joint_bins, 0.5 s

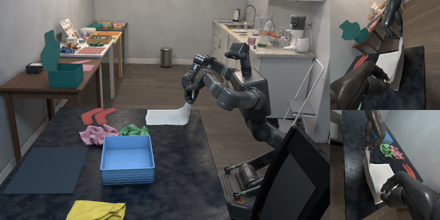R joints 121 60 -82 129 93 -68 28, 430 -139 926, 2 1 -100, 71 70 2, 0, tips 15 41 124, 21 56 126, 4 55 125, -12 50 122, -27 52 109. L joints 126 49 -88 127 90 -64 35, 432 78 923, 3 -1 -100, -67 74 -2, 0, tips 15 -44 124, 22 -58 126, 4 -52 124, -12 -49 122, -27 -51 110. Torso joints 132. Base. Camera 651 2011 1632, -2 -93 -37, -100 2 2

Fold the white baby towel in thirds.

127 128 127 129 128 128 129 0 128 128 128 128 128 128 128 128 128 128 128 128 128 128 128 127 128 128 128 130 127 127 0 128 128 128 128 128 128 128 128 128 128 128 128 128 128 128 128 128 128 128
